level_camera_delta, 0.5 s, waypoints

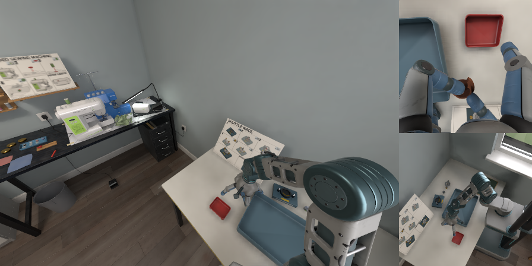R 222 693 359, 0 100 9, -3 -9 100, 12, tips 0 -15 127, 98 0 155, 0 16 126, -108 0 151. Base. Camera 1565, 0 62 78, 100 0 0

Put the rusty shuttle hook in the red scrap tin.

R400539483499486500488t500502499i500500500m500497498r500500500
